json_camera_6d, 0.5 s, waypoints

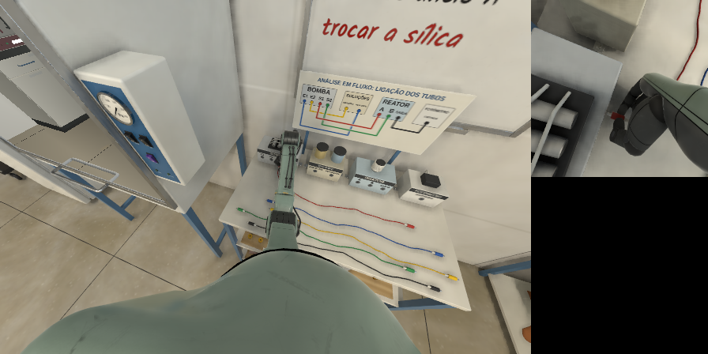R 72 -51 958, -51 10 85, 63 72 29, 1, tips 23 41 128, 25 67 130, 8 55 74, -14 53 66. Base. Camera 756, 0 -62 -79
{"arm": {"position": [0.072, -0.051, 0.958], "rotation": [0.582, -0.690, 0.431, 0.632, 0.717, 0.294], "gripper": 0.001, "thumb": [0.023, 0.041, 0.128], "index": [0.025, 0.067, 0.130], "middle": [0.008, 0.055, 0.074], "ring": [-0.014, 0.053, 0.066]}, "base": [0.000, 0.000, 0.000]}

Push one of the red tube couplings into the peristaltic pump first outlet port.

{"arm": {"position": [0.078, -0.063, 0.965], "rotation": [0.582, -0.676, 0.451, 0.625, 0.727, 0.283], "gripper": 0.000, "thumb": [0.025, 0.055, 0.121], "index": [0.027, 0.056, 0.124], "middle": [0.008, 0.054, 0.075], "ring": [-0.014, 0.052, 0.067]}, "base": [0.000, 0.000, 0.000]}
